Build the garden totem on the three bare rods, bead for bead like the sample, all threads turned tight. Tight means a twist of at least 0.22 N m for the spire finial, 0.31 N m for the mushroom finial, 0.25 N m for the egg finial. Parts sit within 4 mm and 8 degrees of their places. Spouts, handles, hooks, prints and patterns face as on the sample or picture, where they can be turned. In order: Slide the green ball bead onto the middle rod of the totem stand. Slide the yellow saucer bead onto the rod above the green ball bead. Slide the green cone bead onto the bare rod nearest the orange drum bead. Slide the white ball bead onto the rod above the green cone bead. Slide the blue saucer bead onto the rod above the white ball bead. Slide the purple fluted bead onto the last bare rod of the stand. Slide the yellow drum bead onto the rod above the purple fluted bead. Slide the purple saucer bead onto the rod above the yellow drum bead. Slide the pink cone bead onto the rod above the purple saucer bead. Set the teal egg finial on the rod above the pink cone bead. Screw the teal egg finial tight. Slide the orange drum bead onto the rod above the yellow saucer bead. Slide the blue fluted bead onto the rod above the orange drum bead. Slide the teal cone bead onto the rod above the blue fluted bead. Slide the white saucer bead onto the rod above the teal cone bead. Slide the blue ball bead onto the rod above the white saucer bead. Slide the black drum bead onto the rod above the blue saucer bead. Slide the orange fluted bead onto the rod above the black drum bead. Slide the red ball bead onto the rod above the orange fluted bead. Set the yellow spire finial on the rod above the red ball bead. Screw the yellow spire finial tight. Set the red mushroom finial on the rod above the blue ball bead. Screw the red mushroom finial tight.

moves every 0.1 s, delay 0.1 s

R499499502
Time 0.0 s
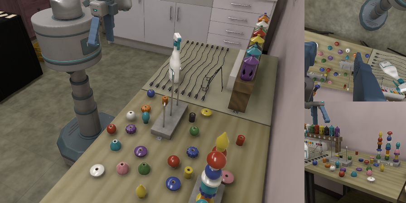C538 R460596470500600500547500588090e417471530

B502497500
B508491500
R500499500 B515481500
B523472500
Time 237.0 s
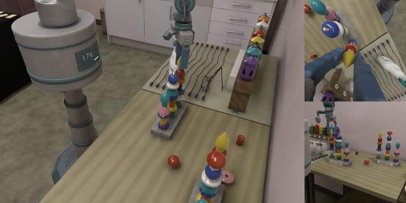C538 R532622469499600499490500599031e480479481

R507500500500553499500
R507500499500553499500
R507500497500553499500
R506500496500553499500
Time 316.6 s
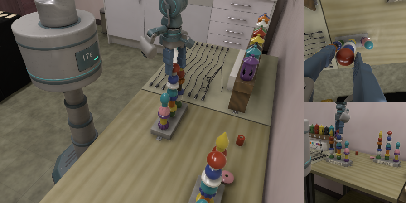C538 R519617442500600501428501431054e470474465

R502499501500493500460
R500499502500500500460
R498499501500501500490
R498499500500501500490
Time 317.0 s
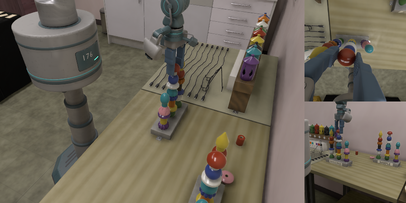C538 R521617442500600500436500423044e471474465

R498499500500500500490
hold
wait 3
R496499502500513500500
R495499504500527500500
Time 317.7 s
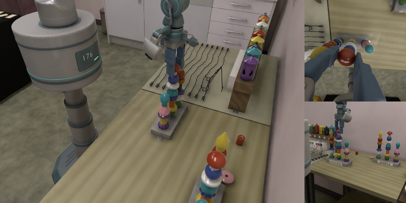C538 R521617442500600500435500424044e471474465

R494499507500540500500
R494500510500549500500
R495500512500554500500
R498500513500554500500
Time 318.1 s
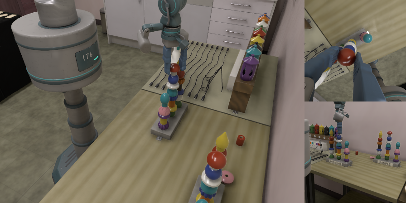C538 R518617445500600500402500479044e470473467

R500500513501554500500
R503500513501554500500
R505500512501554499500
R508500511501554499500
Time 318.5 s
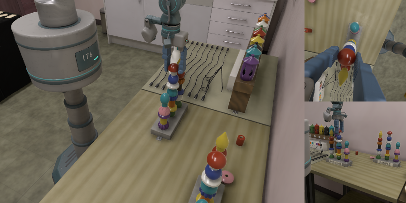C538 R519617449499600499418500557044e471473469

R510500510501554499500
R511500508500553499500
R512500505500553499500
R513500503500554499500
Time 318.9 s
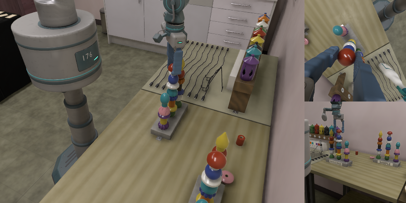C538 R523617452499600500486500599044e473474471

R514500500500554499500
R513500498500554499500
R513500495500554499500
R511500493499554499500
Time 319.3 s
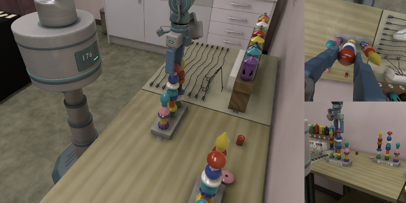C538 R527617451499600501563500578044e474476471

R510500491499554499500
R508500490499554499500
R505500489499554500500
R503500488499554500500
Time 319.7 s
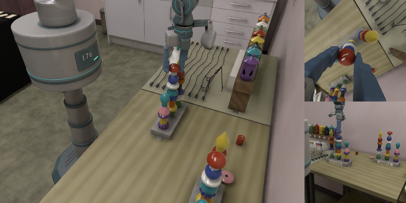C538 R529617447500600501600500508044e475477469

R500500488499554500500
R498500489499554500500
R495500490499554500500
R493500491499555500500
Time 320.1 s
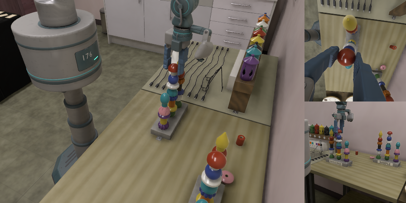C538 R528617443500600501574500433044e475478466

R491500493500555501500
R490500495500553501500
R491500497500545501500
R493500499500535501510
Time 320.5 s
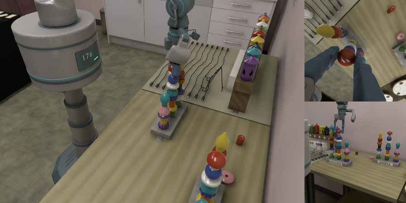C538 R524617441501600500504500400044e473476465

R495500499500520501509
R498500499
R499499500500501500500
R499498501500500500500
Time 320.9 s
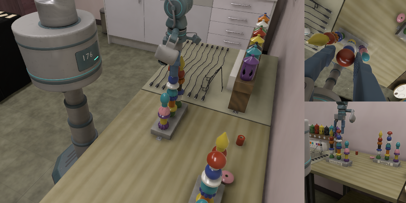C538 R523617440500600500479500402053e472476465

hold
hold
hold
R502499499500487500500
R505499498500473500500
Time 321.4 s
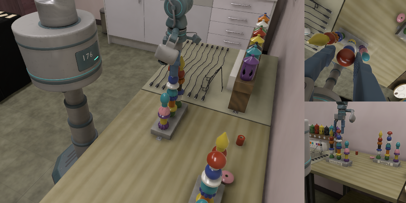C538 R523617440500600500479500402053e472476465

R508499499500460500500
R509499503500451500500
R510499506500446499500
R509499508500445499500
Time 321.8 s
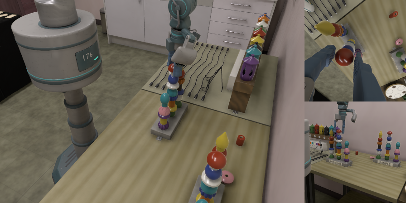C538 R527617440500600500534500406053e474477465

R508499509500446500500
R506499510500446500500
R503499512500446500500
R500498513500445499500
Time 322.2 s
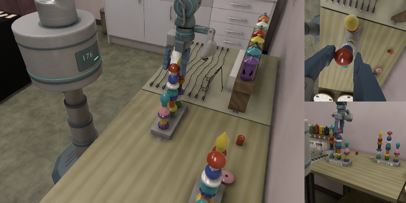C538 R531617444500600500592500461053e476479467

R498498513500445499500
R495498512500446500500
R493499511500446500500
R491499509501446500500
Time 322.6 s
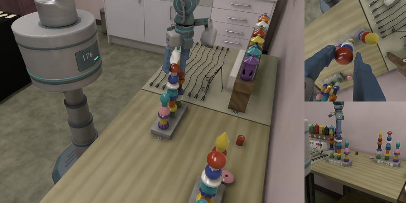C538 R530617449500600499592500540053e476477470

R489499508500445500500
R488499506500445500500
R487498504500446500500
R487499501500446500500
